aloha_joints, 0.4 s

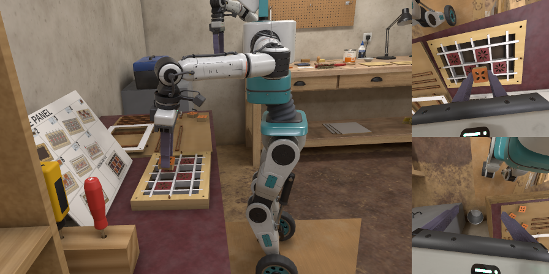R joints 135 54 -100 124 -54 98 -110, 310 -208 281, 0 0 -100, 0 100 0, 128. L joints 105 102 -103 72 97 -87 -20, 297 684 86, 16 -12 -98, -17 97 -14, 43. Torso joints 386. Base. Camera -19 1447 450, 23 -91 -35, -97 -23 -5
[1.835, 1.785, -1.790, 1.258, 1.688, -1.514, -0.342, 0.34, 2.350, 0.943, -1.743, 2.161, -0.937, 1.705, -1.920, 1.00, 0.386, 0.000, 0.000, 0.000]

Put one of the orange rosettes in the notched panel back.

[1.811, 1.766, -1.848, 1.204, 1.724, -1.433, -0.373, 0.26, 2.350, 0.943, -1.743, 2.160, -0.937, 1.706, -1.920, 1.00, 0.386, 0.000, 0.000, 0.000]
